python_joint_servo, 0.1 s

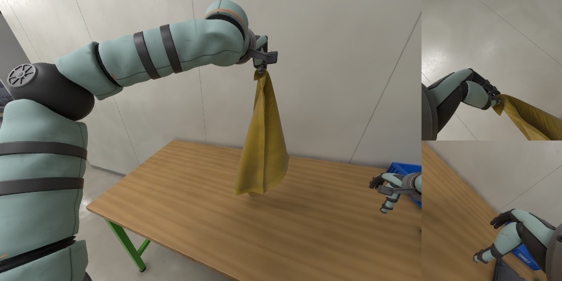R joints 70 48 -43 91 71 -88 70, 640 -172 229, 14 2 -99, 98 10 14, 68, tips 13 -1 105, 17 80 105, 4 80 105. L joints -33 146 72 92 78 -58 87, 585 186 590, 71 0 -70, -70 1 -71, 0, tips 12 -30 105, 19 -41 105, 4 -42 106. Torso joints 248. Base. Head 35 22. Camera 136 50 602, 71 53 -46, 57 -82 -7
right.servo_j([1.223, 0.837, -0.756, 1.582, 1.243, -1.536, 1.220])
right.gripper.move(0.068)
right.move_thumb(0.013, -0.001, 0.105)
right.move_index(0.017, 0.080, 0.105)
right.move_middle(0.004, 0.080, 0.105)
left.servo_j([-0.569, 2.555, 1.263, 1.601, 1.369, -1.019, 1.516])
left.gripper.move(0.000)
left.move_thumb(0.012, -0.030, 0.105)
left.move_index(0.019, -0.041, 0.105)
left.move_middle(0.004, -0.042, 0.106)
torso.move(0.248)
base.move(0.000, 0.000, 0.000)
head.move(0.609, 0.385)

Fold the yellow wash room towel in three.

right.servo_j([1.224, 0.837, -0.756, 1.587, 1.243, -1.540, 1.225])
left.servo_j([-0.567, 2.550, 1.264, 1.605, 1.370, -1.021, 1.515])
left.move_thumb(0.017, -0.061, 0.090)
left.move_index(0.014, -0.020, 0.093)
left.move_middle(0.004, -0.030, 0.099)
base.move(0.021, -0.040, 0.074)
